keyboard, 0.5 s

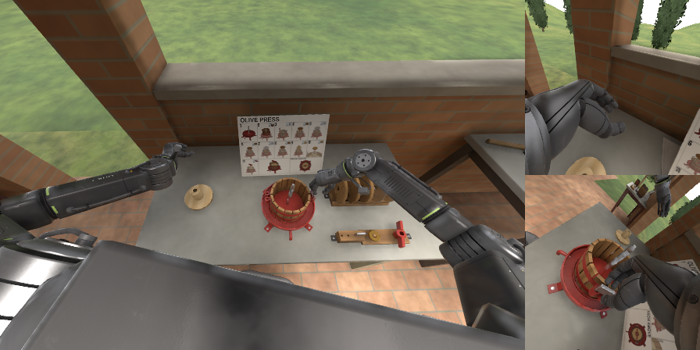R 219 588 317, 1 100 -1, -100 2 10, 19, tips 12 23 105, 20 55 106, 5 55 105, -8 34 51, -18 33 47. L -282 495 440, 43 66 62, 79 7 -61, 26, tips 13 -20 104, 18 -59 106, 4 -58 105, -10 -59 102, -23 -60 91. Base. Camera 775, 0 83 55, 100 0 0

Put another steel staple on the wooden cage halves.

R> d76 r4 s54 k4 e36 j5 z3 ring 0 0 2 little 0 0 1 L> d1
